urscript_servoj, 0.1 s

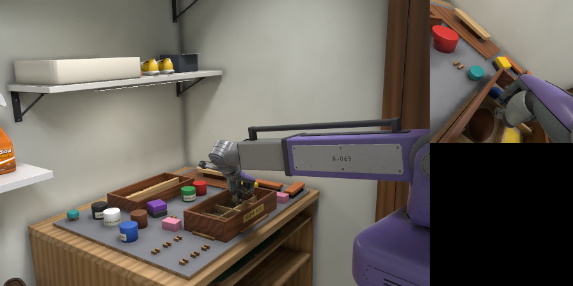R joints -4 81 138 -39 -75 87, 708 -70 43, 2 -3 -100, 27 -96 4, 1, tips 14 39 122, 23 56 121, 5 55 123, -8 28 64, -17 31 57. Torso joints 694. Base. Camera -205 810 535, 74 -63 -22, -66 -75 -3
servoj([-0.0645, 1.4178, 0.138, -0.6888, -1.3169, 1.5145])
rq_move(252)
set_thumb([0.014, 0.039, 0.122])
set_index([0.023, 0.056, 0.121])
set_middle([0.005, 0.055, 0.123])
set_ring([-0.008, 0.028, 0.064])
set_little([-0.017, 0.031, 0.057])
set_torso([0.694])
set_base([0.000, 0.000, 0.0000])

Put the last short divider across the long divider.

rq_move(250)
set_thumb([0.014, 0.038, 0.122])
set_index([0.023, 0.057, 0.121])
set_middle([0.005, 0.056, 0.123])
set_ring([-0.009, 0.028, 0.064])
set_little([-0.018, 0.031, 0.057])
